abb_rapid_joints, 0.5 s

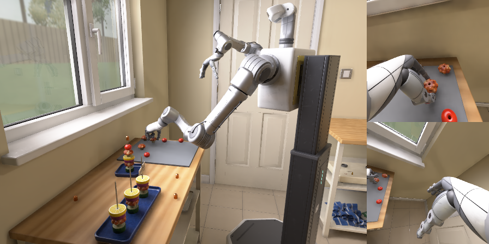R joints 91 50 -58 111 -111 96 -103, 559 -59 429, 0 0 -100, 100 0 0, 104, tips 9 -10 133, 25 112 135, 7 113 135, -11 113 131. L joints 25 23 -27 84 -4 -70 96, 739 286 48, 34 -26 -91, -60 -80 0, 26, tips 13 -18 134, 16 -73 135, 7 -47 77, -11 -44 68. Torso joints 787. Base. Camera -397 1192 536, 67 -70 -26, -73 -69 -1
T_ROB_R: MoveAbsJ [91.0,50.4,-58.0,111.3,-110.7,95.9,-103.3], vmax, fine, tool0;
T_ROB_R: g_MoveTo 103.7;
T_ROB_R: Set_thumb [8.8,-10.0,133.1];
T_ROB_R: Set_index [24.9,112.2,134.9];
T_ROB_R: Set_middle [6.5,112.7,135.3];
T_ROB_R: Set_ring [-11.4,113.1,131.3];
T_ROB_L: MoveAbsJ [25.4,23.1,-27.2,83.5,-4.0,-69.6,95.9], vmax, fine, tool0;
T_ROB_L: g_MoveTo 25.8;
T_ROB_L: Set_thumb [13.3,-18.2,133.9];
T_ROB_L: Set_index [16.4,-73.3,135.4];
T_ROB_L: Set_middle [7.0,-47.1,77.2];
T_ROB_L: Set_ring [-10.8,-43.9,68.5];
Set_torso [786.7];
Set_base [0.0,0.0,0.0];

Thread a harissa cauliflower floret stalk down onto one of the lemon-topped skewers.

T_ROB_R: MoveAbsJ [91.0,50.3,-58.1,111.4,-110.8,95.9,-103.2], vmax, fine, tool0;
T_ROB_L: MoveAbsJ [19.4,29.0,-21.5,101.4,-1.2,-81.7,93.9], vmax, fine, tool0;
T_ROB_L: g_MoveTo 10.1;
T_ROB_L: Set_thumb [14.3,-31.2,131.9];
T_ROB_L: Set_index [17.4,-61.3,132.4];
T_ROB_L: Set_middle [7.1,-47.1,71.4];
T_ROB_L: Set_ring [-10.8,-44.9,62.8];
Set_torso [787.7];
